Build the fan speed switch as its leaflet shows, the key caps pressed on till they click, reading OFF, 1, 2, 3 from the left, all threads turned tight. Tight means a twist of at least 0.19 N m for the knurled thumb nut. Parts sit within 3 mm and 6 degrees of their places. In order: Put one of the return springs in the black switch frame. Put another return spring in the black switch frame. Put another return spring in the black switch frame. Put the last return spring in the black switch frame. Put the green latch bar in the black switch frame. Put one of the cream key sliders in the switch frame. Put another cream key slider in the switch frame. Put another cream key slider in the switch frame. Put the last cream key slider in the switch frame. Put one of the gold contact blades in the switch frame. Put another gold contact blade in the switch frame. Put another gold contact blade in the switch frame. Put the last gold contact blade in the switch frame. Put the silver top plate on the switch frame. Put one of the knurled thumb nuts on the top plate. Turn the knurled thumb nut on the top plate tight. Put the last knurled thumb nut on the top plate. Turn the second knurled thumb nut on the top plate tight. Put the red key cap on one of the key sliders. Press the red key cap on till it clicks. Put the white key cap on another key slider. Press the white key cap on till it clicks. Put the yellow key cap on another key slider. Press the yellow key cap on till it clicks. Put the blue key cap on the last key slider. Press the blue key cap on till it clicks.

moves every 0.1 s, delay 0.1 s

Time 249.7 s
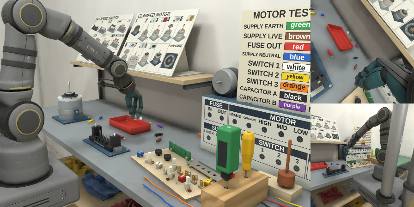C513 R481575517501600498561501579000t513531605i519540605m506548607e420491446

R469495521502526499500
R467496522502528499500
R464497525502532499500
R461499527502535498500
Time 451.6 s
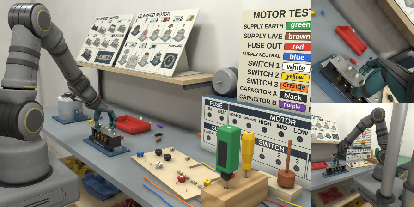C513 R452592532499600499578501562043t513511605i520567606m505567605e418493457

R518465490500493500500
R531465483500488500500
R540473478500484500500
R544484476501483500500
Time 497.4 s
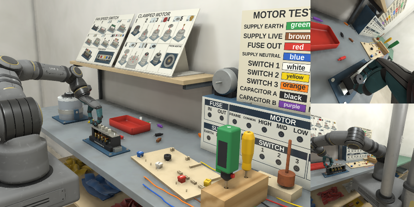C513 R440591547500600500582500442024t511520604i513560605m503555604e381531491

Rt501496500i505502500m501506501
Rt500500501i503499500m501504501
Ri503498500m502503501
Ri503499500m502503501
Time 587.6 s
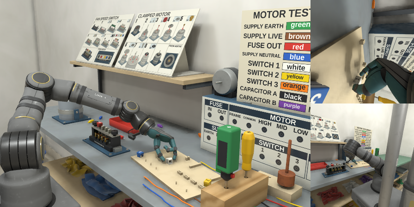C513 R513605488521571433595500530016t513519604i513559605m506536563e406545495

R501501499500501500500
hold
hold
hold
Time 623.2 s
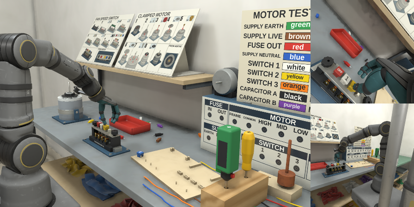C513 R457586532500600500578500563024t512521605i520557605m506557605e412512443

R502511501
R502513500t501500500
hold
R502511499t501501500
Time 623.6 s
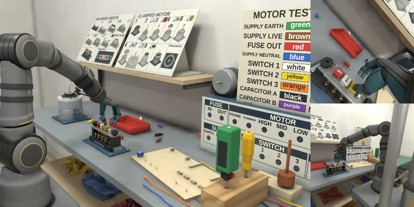C513 R457587533500600501578500563025t512520605i520557605m506557605e413512445

R502507499t501502500
R501501499
R501496499t502502500
R501491500
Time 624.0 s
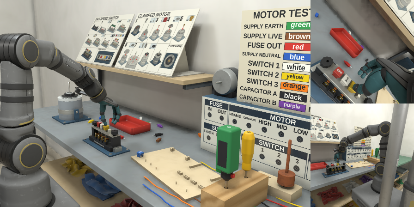C513 R457587532499600500578501562024t512520604i520557605m506557605e414512445

R501491500t501502500
Rt500501500
Rt499499500
Rt499499500
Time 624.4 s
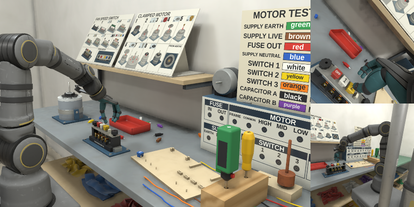C513 R457585532500600500578500562023t514522604i520557605m506557605e413512444

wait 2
R504497496t500499500i500501500m500501500
R510495490500498500500
R521496479500496500500
R531500468500494500500
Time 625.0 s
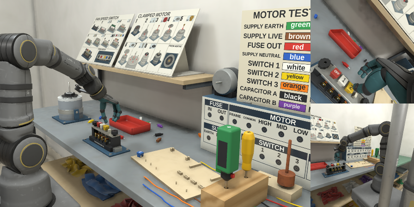C513 R458584531500600500578500563025t513521604i520558605m506558605e412512443

R540506459500492500500
R546511453500491500500
R548516450500490500500
R549521450500490499500
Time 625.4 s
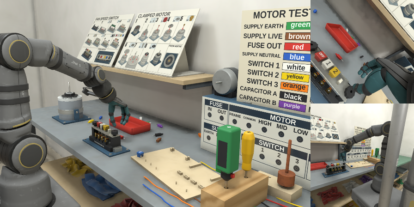C513 R469585520500600500573500569025t513520604i520558605m506558605e411512439

R546525453500491499500
R541527458500492499500
R530526469500494499500
R519522480
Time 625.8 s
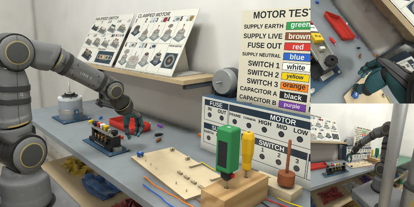C513 R483592505499600501565500576025t513520604i520558605m506558605e414512438

R510514489
R505508495
hold
hold
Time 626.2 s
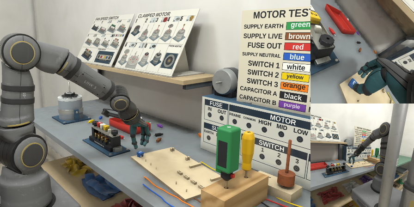C513 R488598500500600501563499578025t513520604i520558605m506558605e417512440

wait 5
R500500501
hold
hold
R500500500
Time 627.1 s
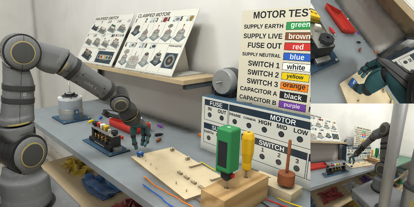C513 R488598500500600500563499578025t513520604i520558605m506558605e417512440

hold
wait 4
R501506499500499500500
R502513499
R502518499499499501500
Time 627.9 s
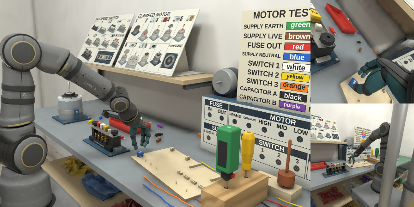C513 R488599500500600500563499578025t513520604i520558605m506558605e417512440

R502520499
R501515499
R501509499500500500500
hold
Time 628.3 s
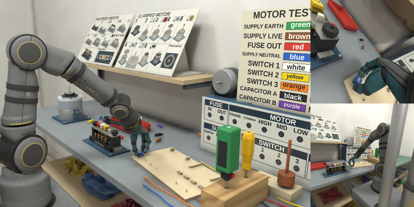C513 R488604500500600500562501578025t513520604i520558605m506558605e420513444

hold
hold
hold
Rt500503500i500498500m500497500
Rt500505500i500495500m500495500
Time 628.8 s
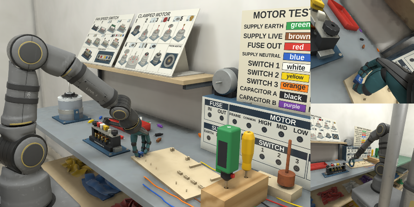C513 R488605500500600500562500578025t513520604i520558605m506558605e420513444

Rm500495500
Rt500504500i500495500m500495500
Rt500504500i500495500m500495500
Rt500499500i500495500m500497500
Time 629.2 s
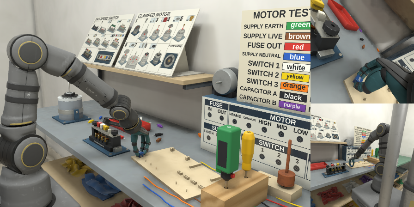C513 R488605500500600500562500578015t513525605i520553605m506552605e420513444

Rt500503499i500499499
Rt501509497i499498498m499497498
Rt501515495i499496498m499495497
Rt501514496
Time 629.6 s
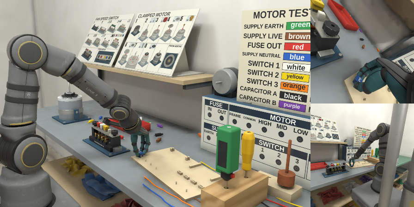C513 R488605500500600500562500578013t513525604i520552605m505551605e420513444

R501499500i499494498
R500494500m500494497
R500488501500498500500
R499483502500493500500
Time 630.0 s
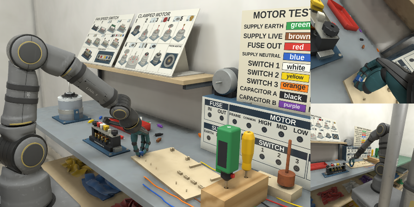C513 R488604500500600500562500579012t513526604i520552605m505551605e420513444

R497480504500485500500
R494479508500475500500
R491479511500465500500
R490480514500458500500
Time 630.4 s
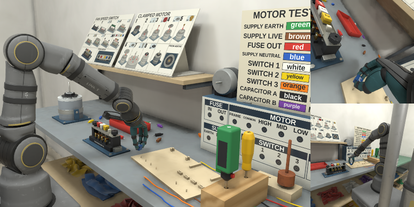C513 R487598501500600500547500588012t513526604i520552605m506551605e419513442

R489481515500454500500
R489482516501452501500
R488483516501452501500
R488485516501451501500
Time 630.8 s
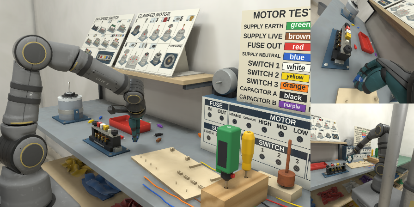C513 R483592506500600499499501600012t513526604i520552605m506551605e422513446

R488487516500452500500
R488491515500454500500
R490494513500458501500
R492498510500467501500
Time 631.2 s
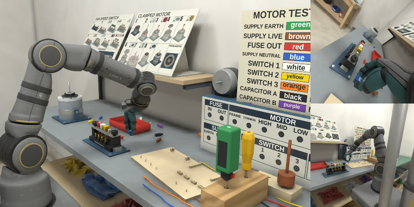C513 R479588511501600500450501586012t513526604i520552605m506551605e429516454

R495502507500477501500
hold
R499502501
hold
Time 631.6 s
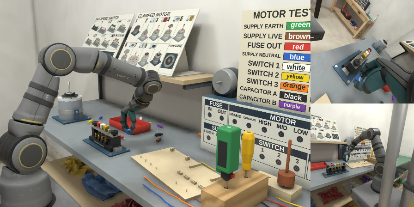C513 R477589514500600500430500571012t513526604i520552605m506551605e433519459

hold
R500500500
hold
R500499500
R500495500e499495503
R500487500e499487503
R500477500e499479502
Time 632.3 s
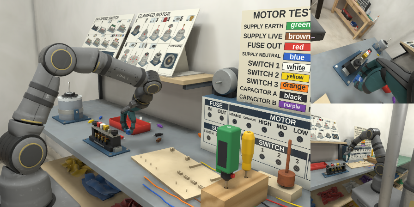C513 R477588514500600500429500571012t513526604i520552605m506551605e434519459

R501469500e499474500
R501467499e499472499
R501468499e500472499
R501471499e500472500
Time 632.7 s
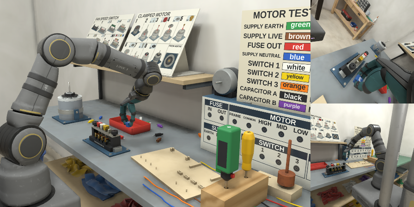C513 R477580514500600500429500571012t513526604i520552605m506551605e433512460

R501475500e501472501
R500484500t500512496m499495498e501478502
R500492500
hold
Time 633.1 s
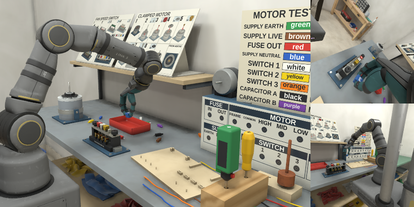C513 R477572514500600500429500571012t513526604i520552605m505551605e433503460

hold
hold
R499497500500496500500
R497495502500492500500
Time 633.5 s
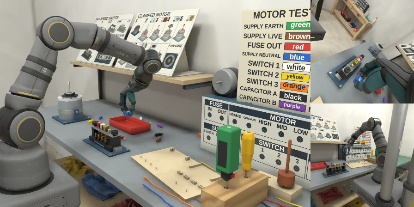C513 R477571514500600500429500571012t512526604i520552605m505551605e433502460

R493496504500483500500
R489499506500475500500
R485503508500466500500
R482507510500460500500
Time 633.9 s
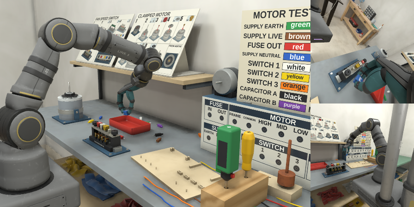C513 R475570515500600500417500556012t512526604i519552605m505551605e434503462

R480509511500457501500
R480511511500456501500
R480513511500456501500
R479514511500456500500
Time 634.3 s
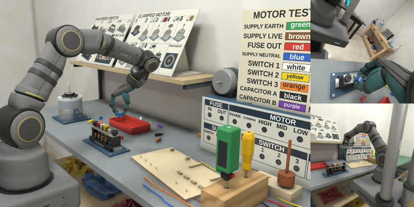C513 R468573518500600500401500512012t512526604i519552605m505551605e437507468

R479515511500456500500
R480516511500456500500
R481517510500459500500
R484518509500464500500
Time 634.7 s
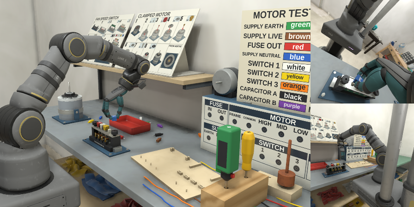C513 R462579522500600500406500465012t512526604i519552605m505551605e438512475

R488516506500473500500e492509515
R492513504500482500500
R496508502500490500500
hold
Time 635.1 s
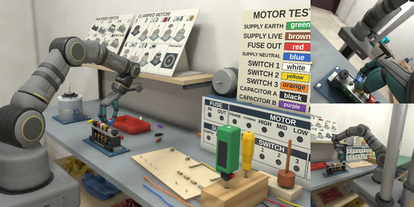C513 R458584524500600500421500439012t512526604i519552605m505552605e436515480

hold
hold
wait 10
R501502499
R501503499
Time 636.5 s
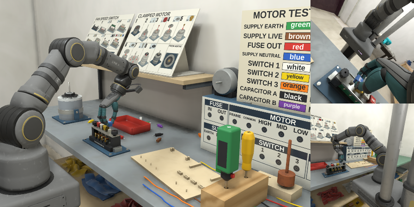C513 R458584524500600500422500437012t512526604i519552605m505552605e435516481

R501505498
R501505499
R501507499
R501508499
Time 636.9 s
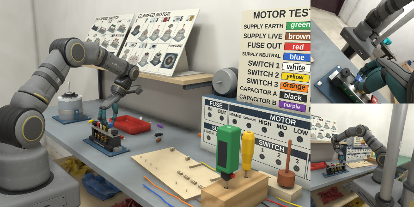C513 R458586524500600500422500437012t512526604i519552605m505552605e435516481

R501509499
R501508499
R501506499
hold
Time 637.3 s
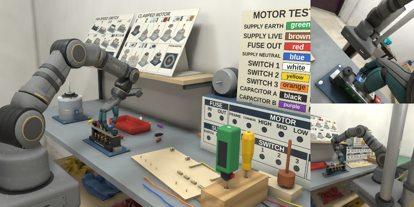C513 R458589524500600500422500437012t512526604i519552605m505552605e436517481

hold
hold
hold
Rt500506498i500497499m500497499
Rt501500500i500499500m500499500
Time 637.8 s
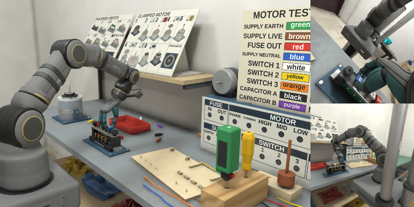C513 R458589524500600500422500437012t512526604i519552605m505552605e436517481

Rt500499500i500501500m500501500
Rt500499500i500502500m500502500
Rt500498500i500503500m500503500
Rt500498500i500503500m500503500
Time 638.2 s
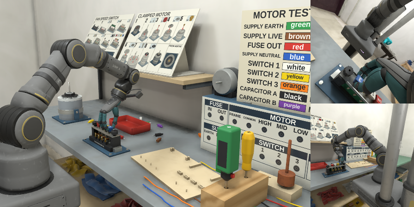C513 R458589524500600500422500437017t512524604i520554605m505553605e436517481

Rm500503500
R500499500t500498500i500502500
R500497500t501498500m500502500
R500493500
R498489498
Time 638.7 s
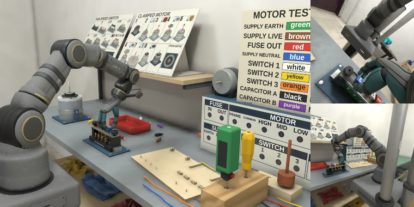C513 R458589524500600500422500437022t512522604i520557605m505557605e436517481

R493486494
R490489491
R489495491
R492503493
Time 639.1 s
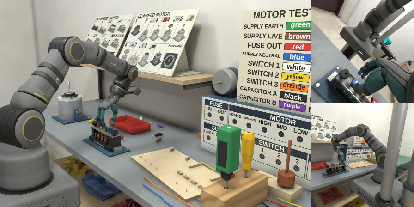C513 R456586523500600500422500437024t513521604i520557605m505558605e434514479

R496508496
R499510498500501500500
R500510499
R500511499
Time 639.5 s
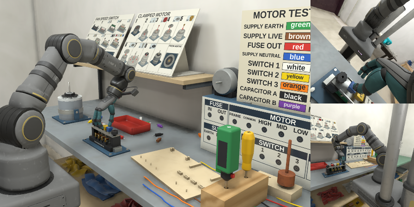C513 R454587521500600500422500437023t513521604i520557605m505558605e433513478

Rt500500501
R500507500t500500501
R500502500
R500497500t500500501
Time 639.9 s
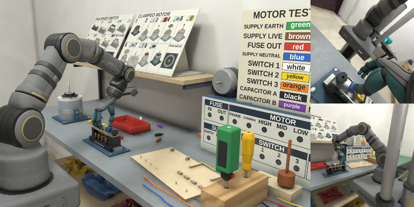C513 R454587521502600501422502438024t512521604i520557605m505558605e433512478

R501492499
R501490499
R501491499
hold
